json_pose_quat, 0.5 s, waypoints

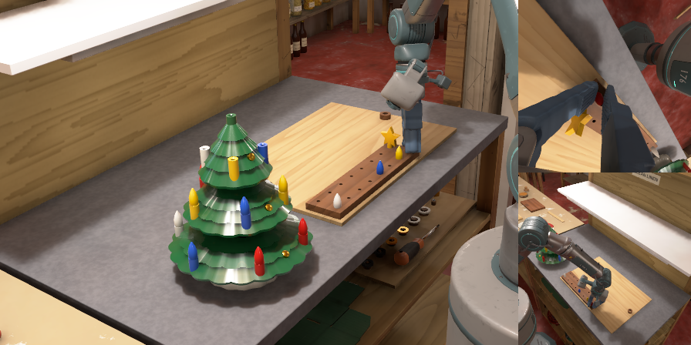R 474 -190 37, -20 16 -97, -74 62 26, 13. Camera -447 891 690, 72 -53 -45, -61 -79 -6
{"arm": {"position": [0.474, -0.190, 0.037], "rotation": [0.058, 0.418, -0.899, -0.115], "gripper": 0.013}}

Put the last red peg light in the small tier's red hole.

{"arm": {"position": [0.471, -0.169, 0.141], "rotation": [0.062, 0.454, -0.882, -0.113], "gripper": 0.009}}
